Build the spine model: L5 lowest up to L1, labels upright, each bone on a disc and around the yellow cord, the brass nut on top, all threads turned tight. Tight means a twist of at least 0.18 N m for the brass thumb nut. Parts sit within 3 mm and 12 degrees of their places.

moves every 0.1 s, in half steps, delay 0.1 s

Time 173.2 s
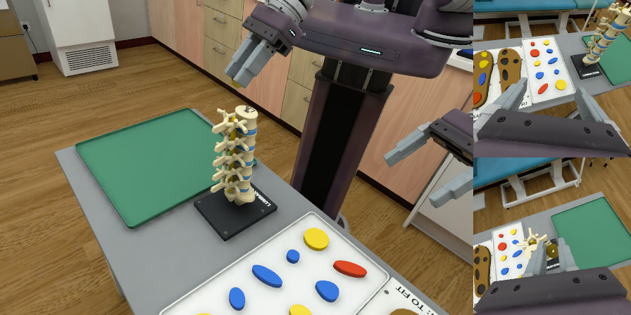C539 R503556376445577468450501587025e536454432 L575579341428566477473504596094e616475377

R520514467
R509508485500498500500
hold
hold
hold
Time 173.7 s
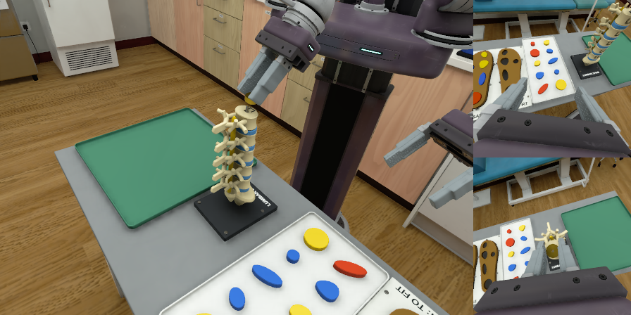C539 R508559367446577465447501585025e538457427 L575579340428566477473504596094e616476377

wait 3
R501498504
hold
hold
R498498504
hold
hold
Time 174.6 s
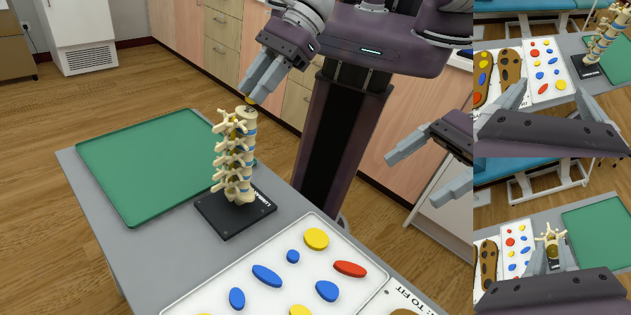C539 R508559367446577465447501585025e538457427 L575579341428566477473504596094e616476377

R498498501
R494500499499500498500
R490500497
R490502497
R493504498
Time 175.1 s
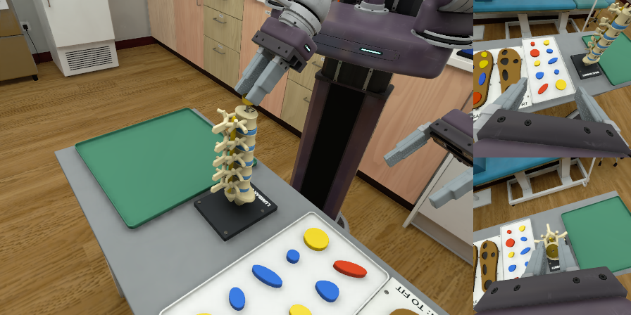C539 R506559366447577465447502585025e537458426 L575579341428566477473504596094e616476377

R496506498
R498506501498500501500
R500508503
R500508503
R500508503
